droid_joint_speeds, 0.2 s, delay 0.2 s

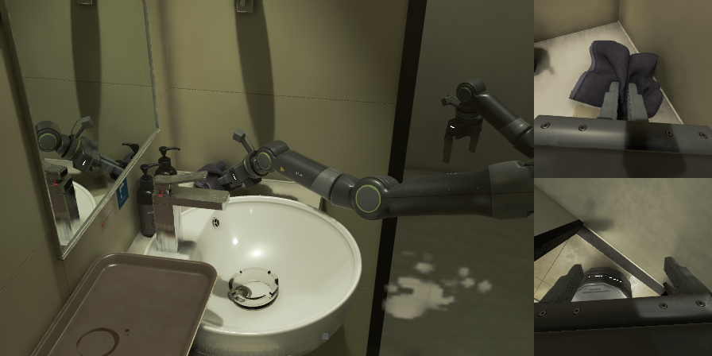R joints 48 11 68 13 -115 8, 641 -235 797, 0 0 -100, 0 -100 0, 110. L joints 58 31 31 19 -41 4, 830 499 861, 75 23 -61, 29 -96 0, 11. Torso joints 614. Camera -376 1195 1704, 70 -49 -52, -57 -82 0

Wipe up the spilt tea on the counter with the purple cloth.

[0.00, 0.00, 0.00, 0.00, 0.00, 0.00, 0.00, 0.01, 0.02, -0.10, -0.35, 0.13, 0.47, 0.95, 0.000]
